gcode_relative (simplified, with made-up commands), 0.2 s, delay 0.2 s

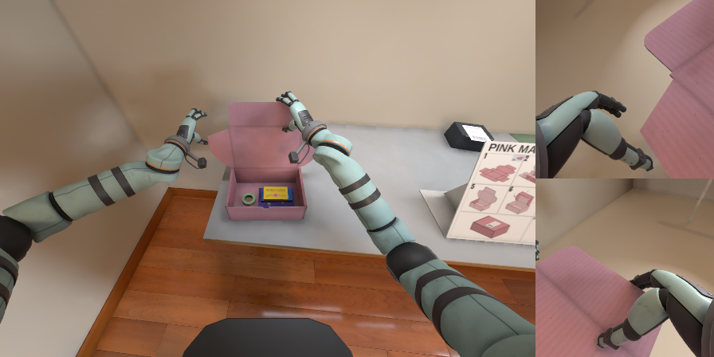R 659 -44 275, 74 45 -50, 46 19 87, 72, tips 13 -3 104, 18 83 105, 3 81 105. L 674 206 215, 77 -23 -60, -61 -1 -79, 75, tips 13 5 105, 18 -83 106, 3 -84 105. Base. Head 0 41. Camera 147 1 579, 66 0 -76, 0 -100 0

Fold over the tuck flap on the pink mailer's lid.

T1 G91 G1 X-2.3 Y0.7 Z-0.2 A1.4 B-2.2 C-0.4 S60.7
T1 M100 (thumb) -0.2 1.4 0.5
T1 M100 (index) 0.0 3.9 -1.4
T2 G91 G1 X0.5 Y0.1 Z-0.1 A0.0 B0.0 C0.0 S75.1
